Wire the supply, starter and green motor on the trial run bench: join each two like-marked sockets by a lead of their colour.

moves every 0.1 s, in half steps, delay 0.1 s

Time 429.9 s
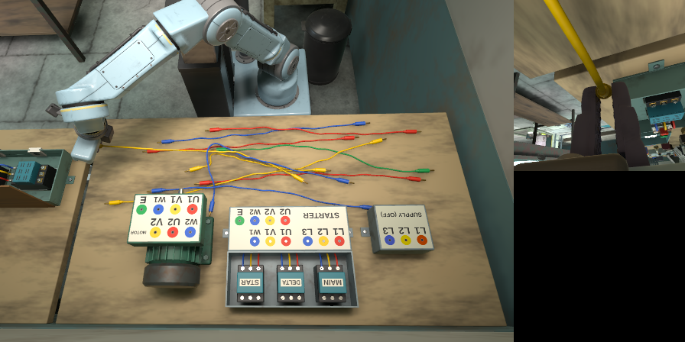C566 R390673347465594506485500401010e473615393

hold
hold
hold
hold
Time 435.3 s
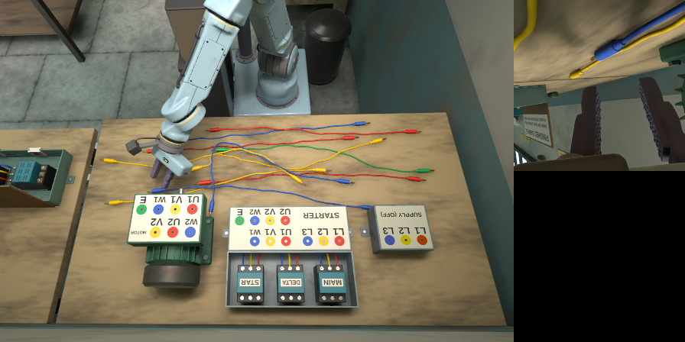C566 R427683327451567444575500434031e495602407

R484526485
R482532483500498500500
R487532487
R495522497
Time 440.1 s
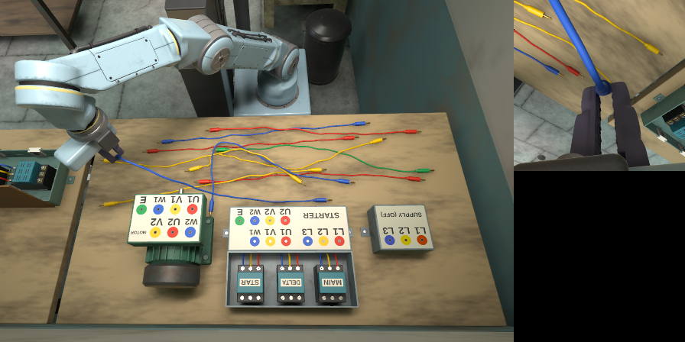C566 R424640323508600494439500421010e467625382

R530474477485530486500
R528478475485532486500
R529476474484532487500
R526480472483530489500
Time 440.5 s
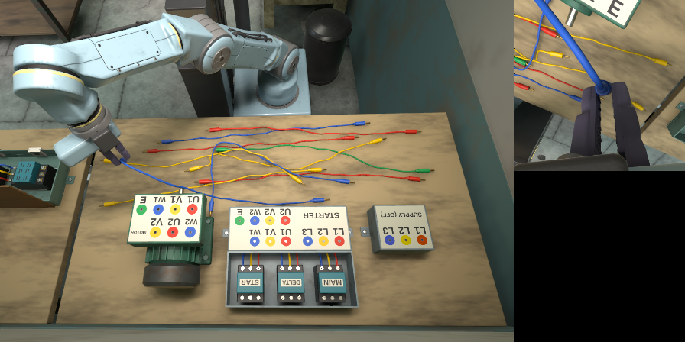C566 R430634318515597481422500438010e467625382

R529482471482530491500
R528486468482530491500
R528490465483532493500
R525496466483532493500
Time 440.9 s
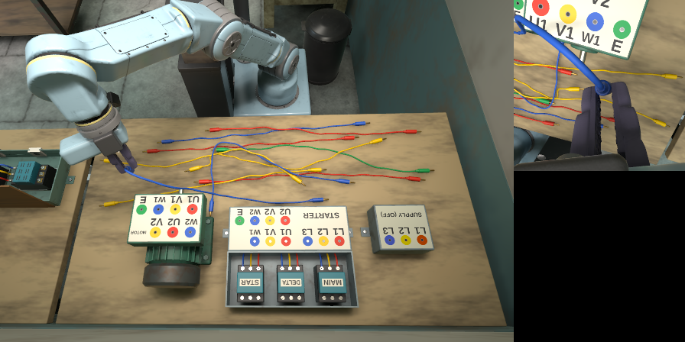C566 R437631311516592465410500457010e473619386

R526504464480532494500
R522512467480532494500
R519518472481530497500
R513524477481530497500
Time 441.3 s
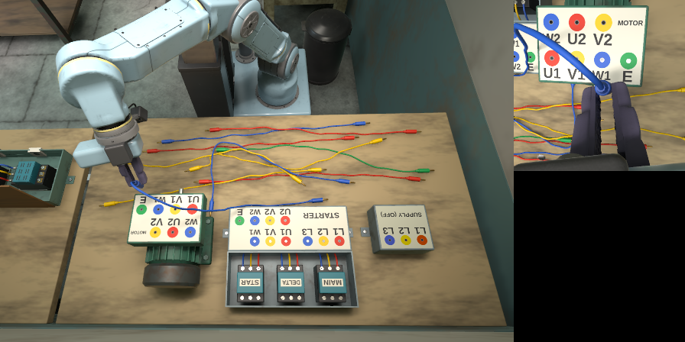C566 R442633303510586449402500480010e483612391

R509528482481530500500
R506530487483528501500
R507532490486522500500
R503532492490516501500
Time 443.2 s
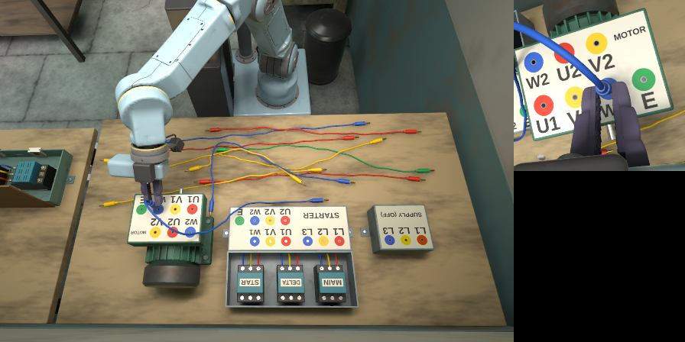C566 R445647298494575434400500509010e494606398

R500510500
R500508500
R500506500
R500504500
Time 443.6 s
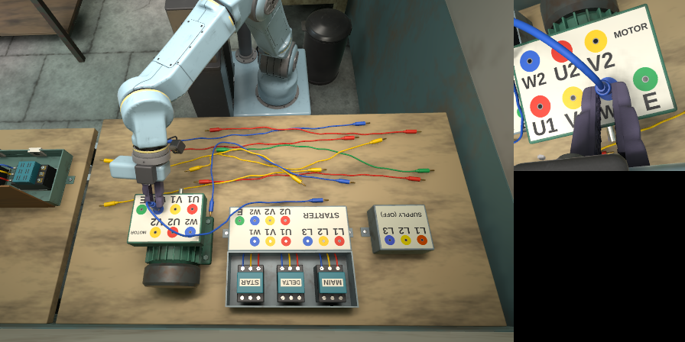C566 R445649298494575434400500509010e494606398

hold
hold
R500506500
R500512500
R500518500
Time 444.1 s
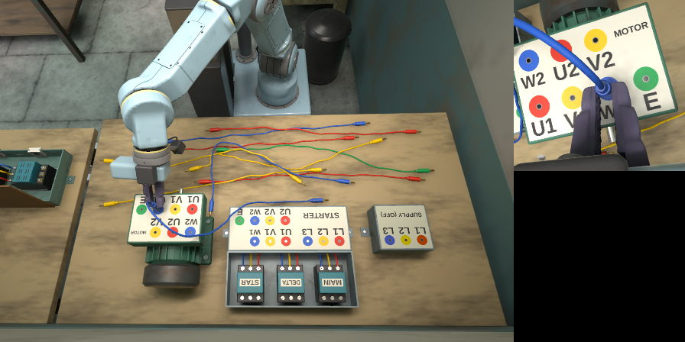C566 R445649298494575434400500509010e494606398

R500522500
R500524500
R500522500
hold
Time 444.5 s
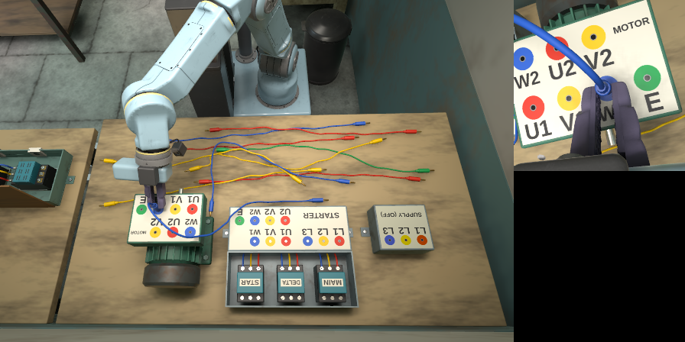C566 R445651298494574433400499509010e494605399

R501522498
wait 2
R501516498
R501510498
R501502498
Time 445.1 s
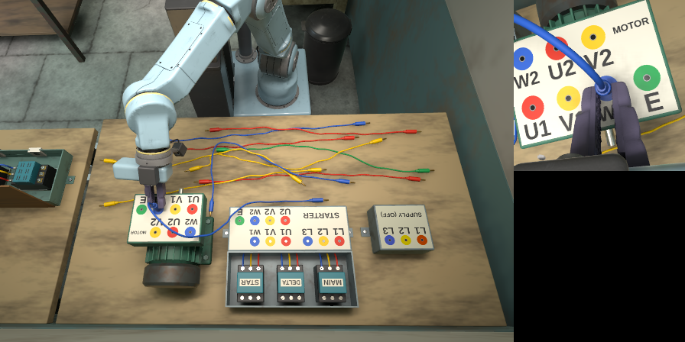C566 R445651298493574433400499509010e494605399

R501496498
hold
hold
R500496500498500499510
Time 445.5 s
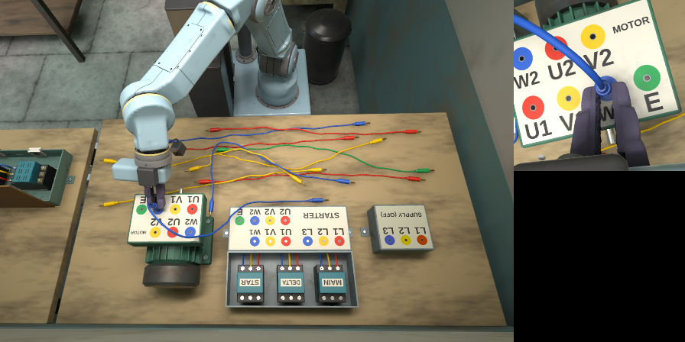C566 R445651298494576435400500509010e494606398

R500496500498498499507
hold
R500500500500500500500
hold
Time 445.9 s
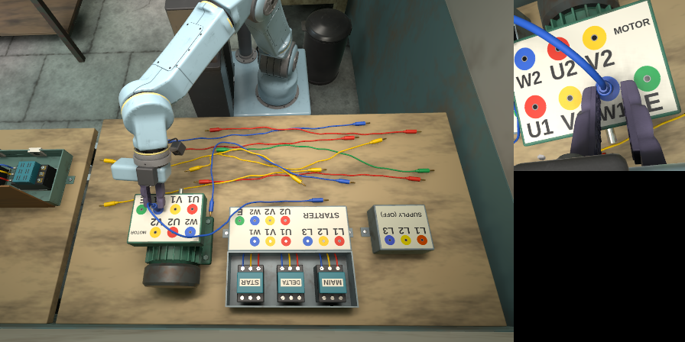C566 R445651298495575434400500508017e494606398

R502498501
R502494504
R503486509
R505476518
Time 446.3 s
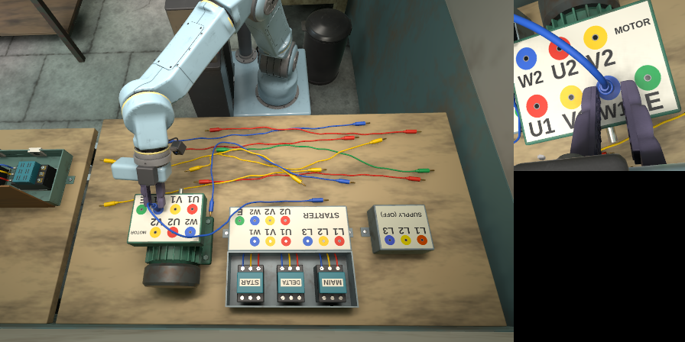C566 R445650298495575434400500508017e494606399

R510466528503504499500
R516460537504506501500
R526462541510512499500
R535468542516518498500
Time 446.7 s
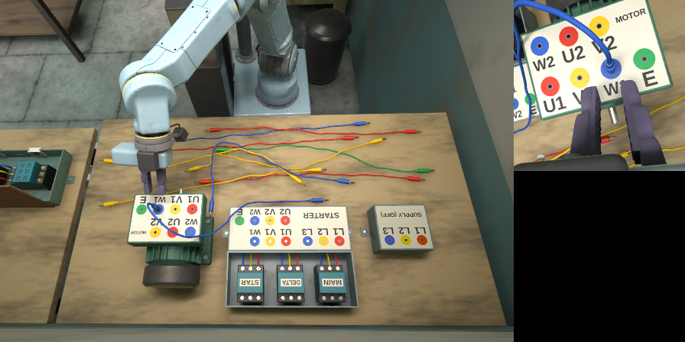C566 R447643304493576436401500510017e497603404

R546482532519524496500
R550494526523528494500
R554500519523528494500
R557506516523528491500
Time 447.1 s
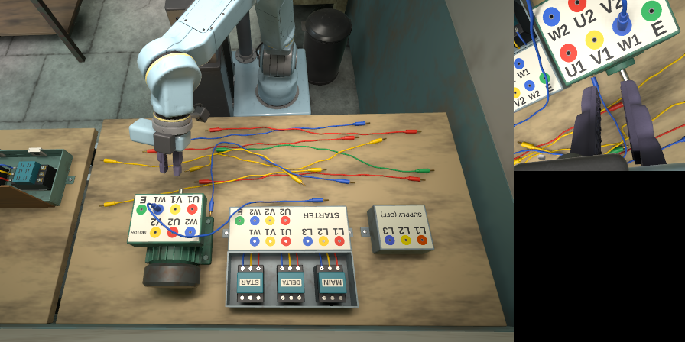C566 R457639312486585449404500527017e504600409

R560510511524530489500
R559514508524530489500
R561516506522528488500
R559516505520528487500
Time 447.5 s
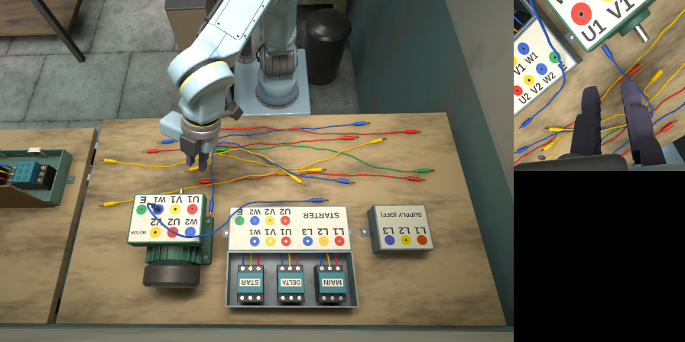C566 R469640315483593468412500548017e508601406

R559518505522528485500
R557518504520528484500
R555518503518528483500
R558520502517528482500
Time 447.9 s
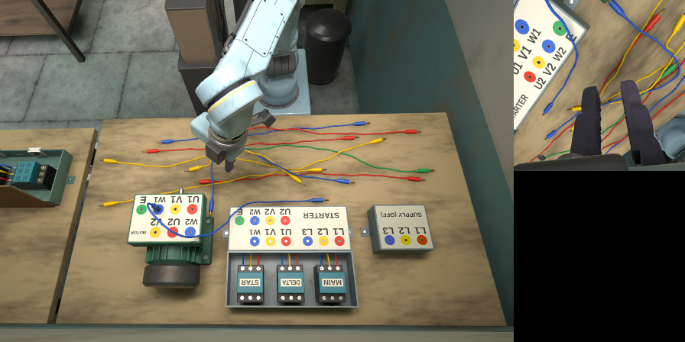C566 R482644316488598486425500566017e512603401

R557522501517528482500
R557522501515528481500
R555526500513528480500
R555526500513528480500
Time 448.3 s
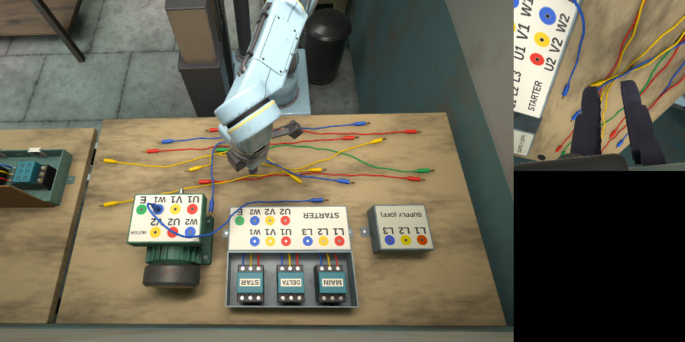C566 R494648317500600500441500580017e515606395

R553526499512528479500
R552528498510530478500
R550530500508530477500
R550532497508528477500
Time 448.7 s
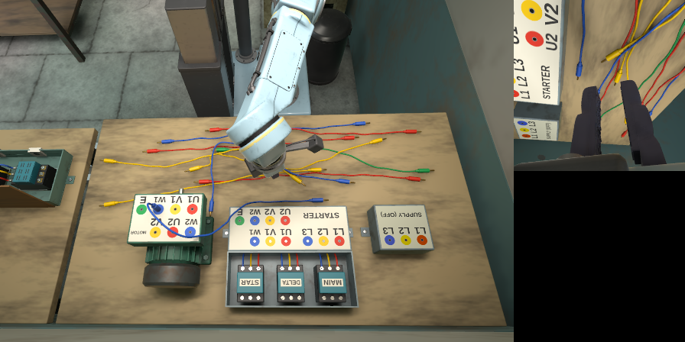C566 R506654317516598507460500592017e517607392

R548534496507528476500
R547536495507528476500
R544538495504528476500
R543540493502528475500
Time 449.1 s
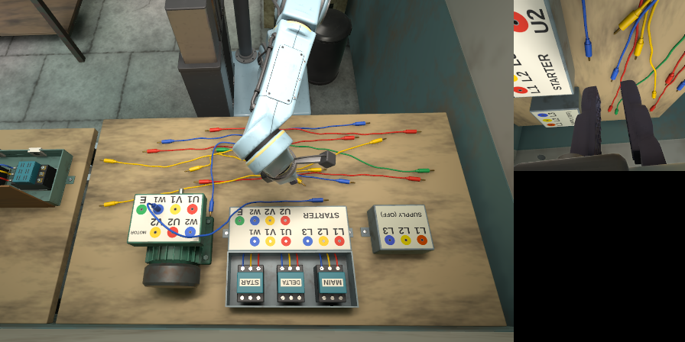C566 R517662316535593507481500598017e519608391

R539540492501528477500
R534542491501528477500
R532542492499528476500
R525538490497528476500
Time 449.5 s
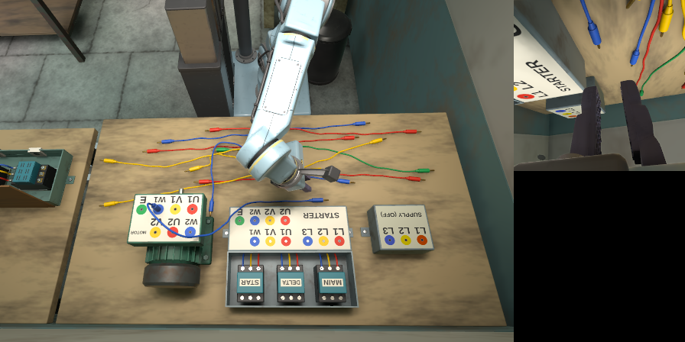C566 R526671314552585499502500600017e521608391

R520534492495528475500
R517532492494528477500
R513526494494526480500
R511520495495520482500
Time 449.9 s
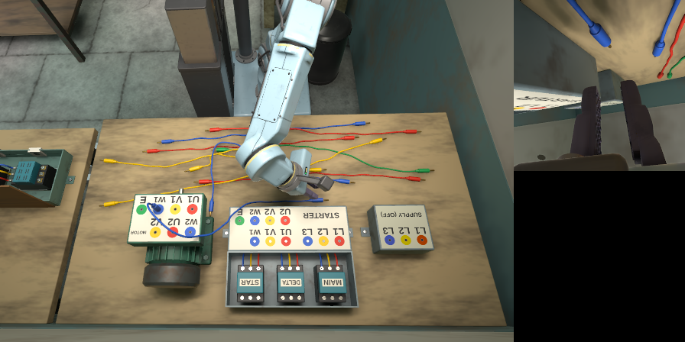C566 R530679312565574484524500597017e522608391

R505514496496514488500
R502510497497508493500
hold
R500502500500502500500
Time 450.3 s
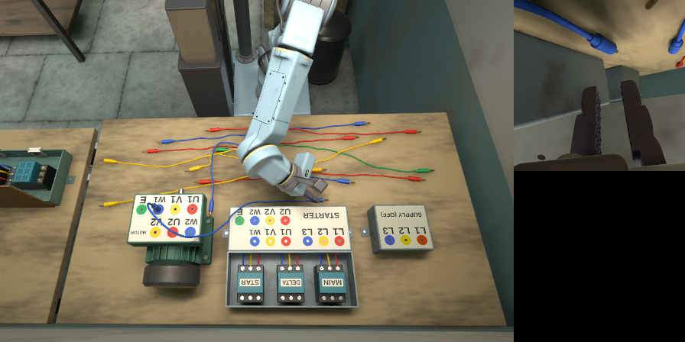C566 R532682311569567474535500594017e522608391

hold
hold
R501510498500498500508
R504520498
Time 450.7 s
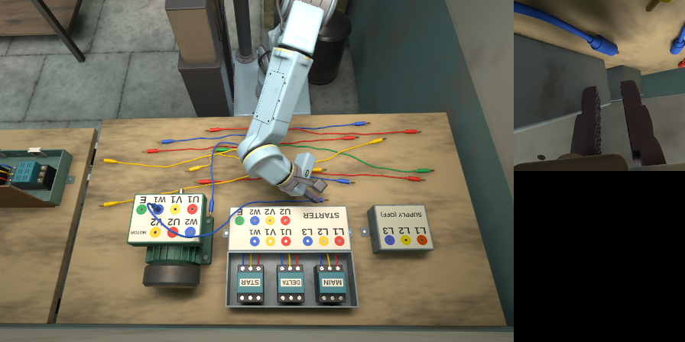C566 R532682311569567473536500593017e522608391

R504530498
R504532498500498500500
R502530497
R500522500
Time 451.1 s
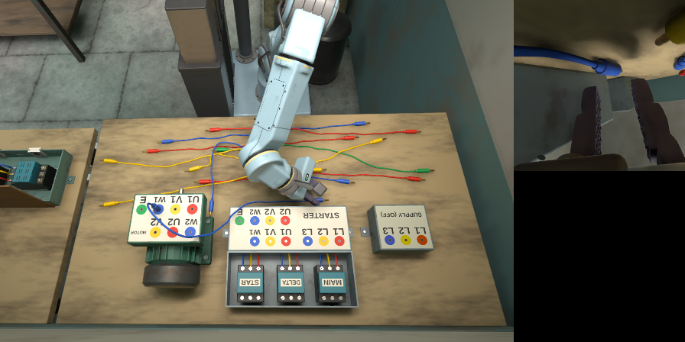C566 R533688311570567474535500594025e523610388

R497514501
R498510499
R500506500
hold
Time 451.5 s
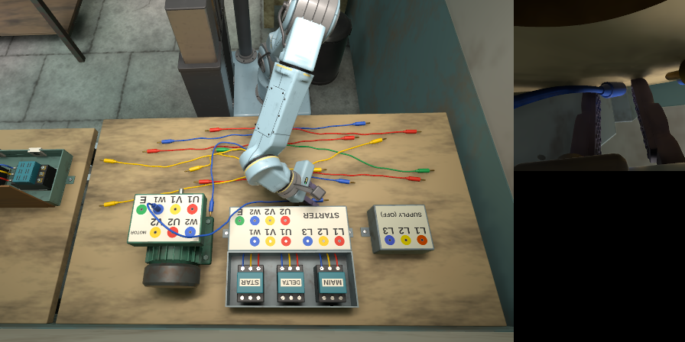C566 R533692311570567474535500594025e523612386

hold
R500504500500500500475
hold
hold
hold
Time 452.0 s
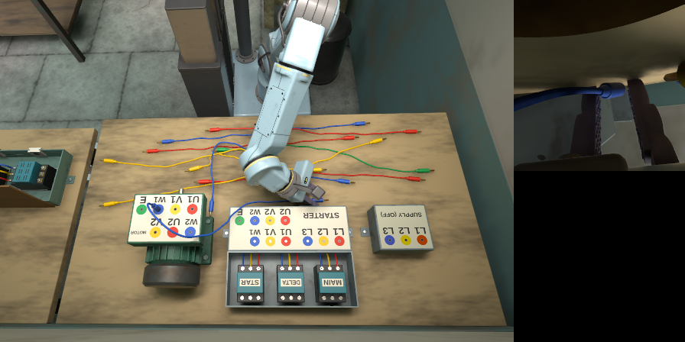C566 R533692311570566474535500594018e523612386

hold
hold
hold
hold
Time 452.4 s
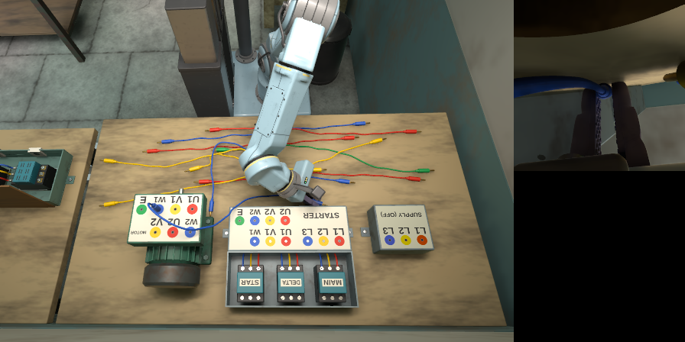C566 R533692311570566474534500594010e523612386

R500498500499498504500
R502492501502494508500
R501478506504486512500
R501466510506480516500
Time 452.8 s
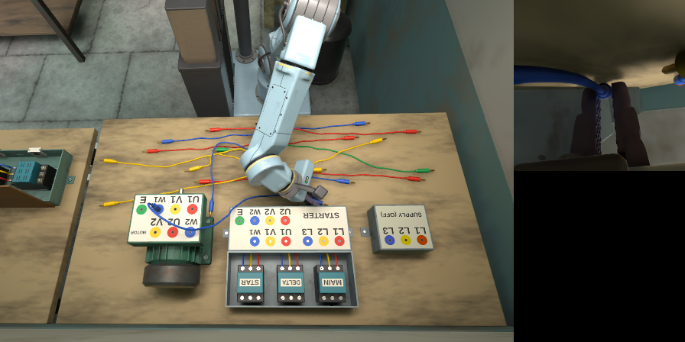C566 R533690311568570478531500595010e523611387

R501452513506476520500
R503444514503474524500
R503440514503474524500
R501436513503472524500
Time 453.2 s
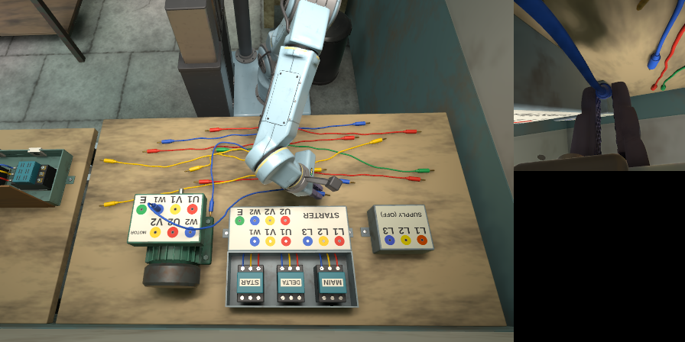C566 R533680314559580492513501599010e524609391

R500434512502472526500
R497436508500472526500
R497436505500472526500
R496436502498472525500
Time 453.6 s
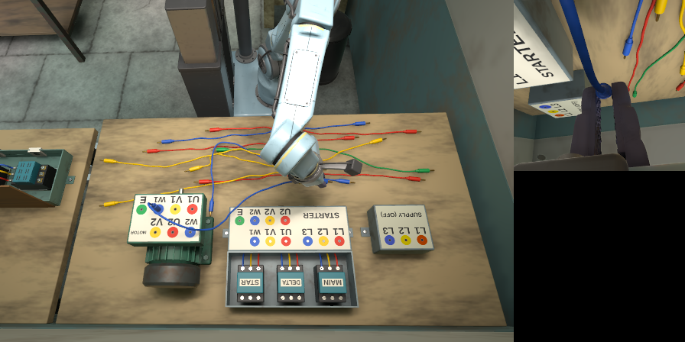C566 R533665316543590503491500600010e524607394

R495438497496472524500
R493436493496472524500
R489440488493474524500
R488442482492474523500
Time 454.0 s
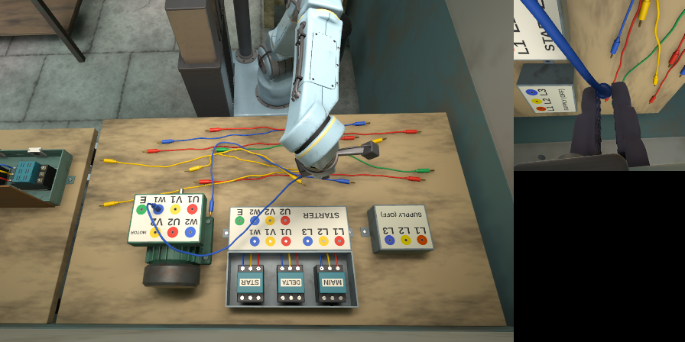C566 R531651315524597508471500596010e525608393

R486444474492472523500
R481448466489472524500
R480456461487472523500
R478460457488472521500
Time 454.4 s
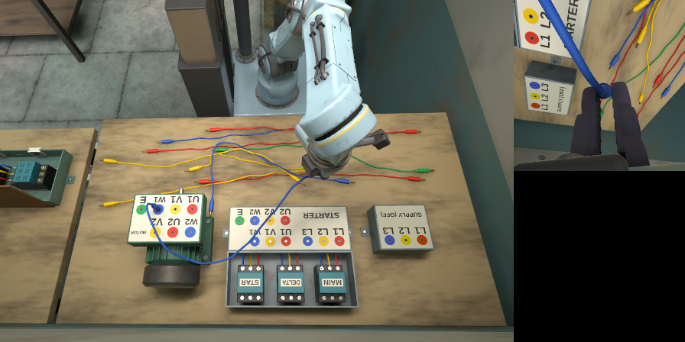C566 R528639309505600503451500587010e526611387

R477466451487472520500
R475468450484472521500
R472472448484472521500
R469476446483472518500
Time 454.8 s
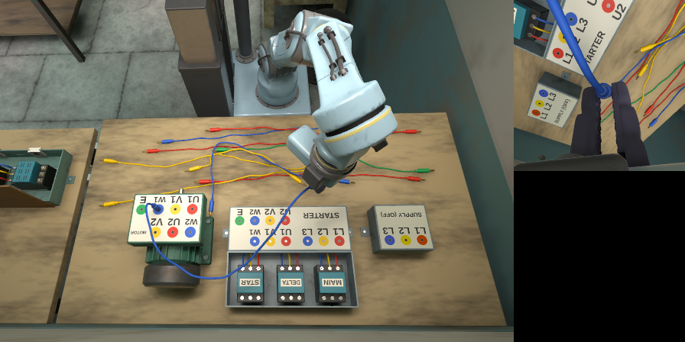C566 R523631299490599491434500575010e525619376

R465482448482472517500
R461484453482474517500
R465492462484478513500
R469502470487482508500
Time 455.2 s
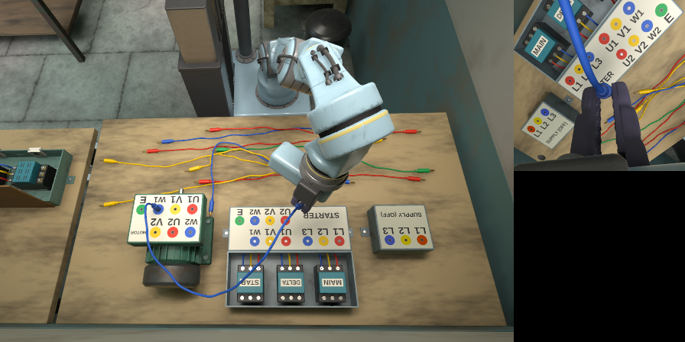C566 R515627288481595476420499560010e520627366

R474500481486484507500
R471508479487486508500
R469514485486484507500
R466522487486480507500
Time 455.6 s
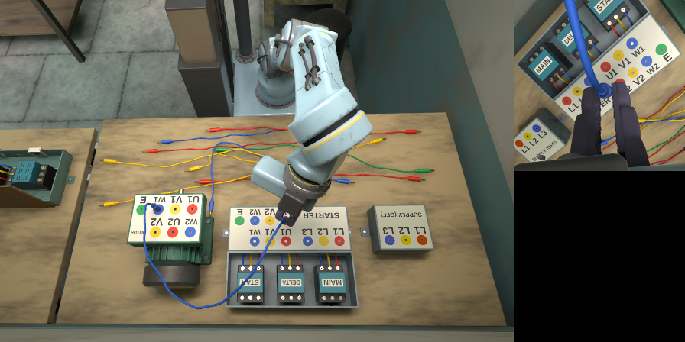C566 R508629283479591464413499550010e519621373

R462528492483478508500
R461536494480478508500
R462544499478476507500
R467554502478476507500
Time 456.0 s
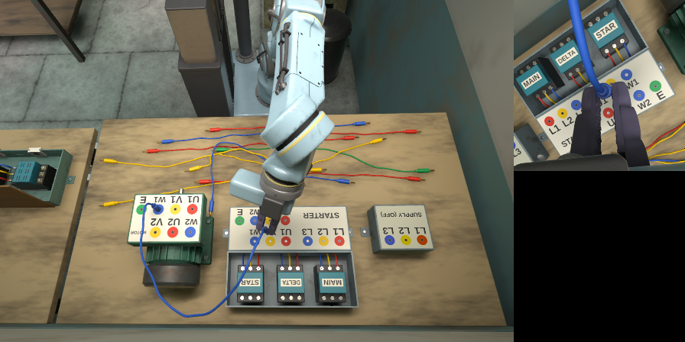C566 R500636281481584449406500534010e516611385

R474564507480476506500
R483572511483480503500
R488582511487486501500
R495584511
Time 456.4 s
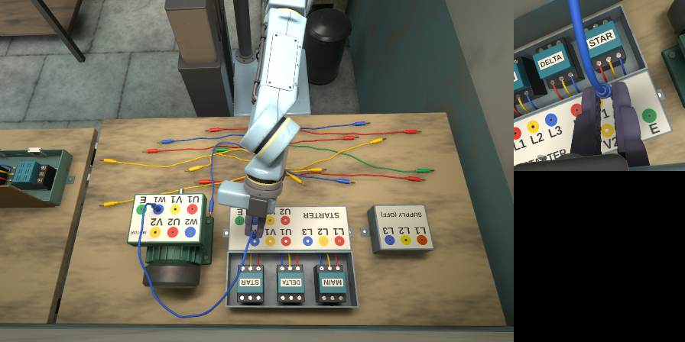C566 R495650282488575435402500519010e512605396

R498576511497498501500
R501564506
R499550504
R501534503
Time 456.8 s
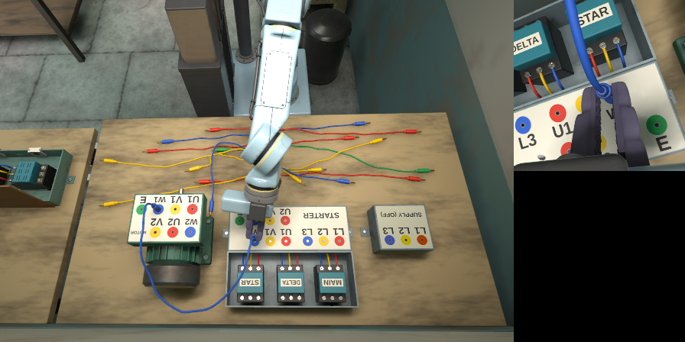C566 R494666284489574433401500517010e511605396

R499522502
R500512500
R500506500
hold
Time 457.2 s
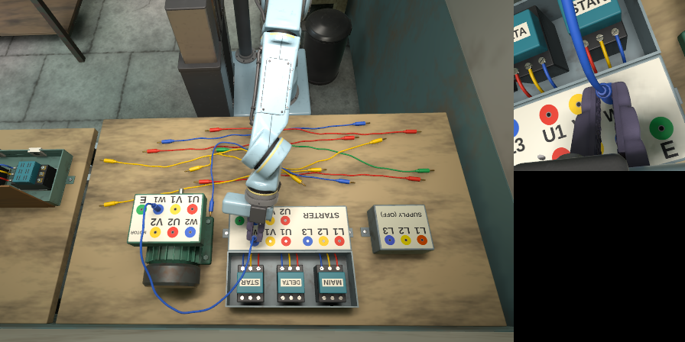C566 R494670284489574433401500517010e511606395

hold
hold
hold
hold
